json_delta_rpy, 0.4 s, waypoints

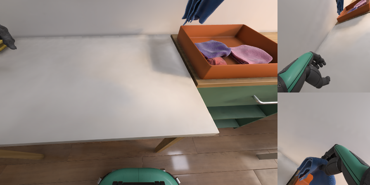R 764 -255 1023, 54 8 -84, 83 13 54, 4, tips 13 34 125, 22 53 126, 1 52 128, -13 48 122, -27 49 109. L 516 403 927, 12 -9 -99, -84 52 -15, 40, tips 15 -20 124, 21 -74 125, 4 -74 125, -13 -75 122, -28 -77 109. Base. Head 0 32. Camera 246 0 1085, 59 0 -81, 0 -100 0

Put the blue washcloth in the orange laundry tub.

{"right": {"position": {"x": 30.1, "y": -151.5, "z": -3.5}, "rotation": {"roll": 1.2, "pitch": -5.9, "yaw": -8.6}, "grip": 0.00, "thumb": {"thumb_x": 6.6, "thumb_y": 39.2, "thumb_z": -19.1}, "index": {"index_x": -3.2, "index_y": -23.0, "index_z": -11.0}, "middle": {"middle_x": 4.2, "middle_y": -15.0, "middle_z": -8.3}, "ring": {"ring_x": 0.2, "ring_y": 0.0, "ring_z": -0.4}, "little": {"little_x": -0.1, "little_y": 0.8, "little_z": -0.1}}, "left": {"position": {"x": 0.0, "y": 0.1, "z": -0.1}, "grip": 0.42, "thumb": {"thumb_x": 0.1, "thumb_y": 0.2, "thumb_z": 0.0}, "index": {"index_x": 0.0, "index_y": 0.2, "index_z": 0.0}, "middle": {"middle_x": -0.2, "middle_y": -0.6, "middle_z": 0.0}, "ring": {"ring_x": 0.0, "ring_y": -0.1, "ring_z": 0.0}, "little": {"little_x": 0.1, "little_y": 0.4, "little_z": 0.0}}}
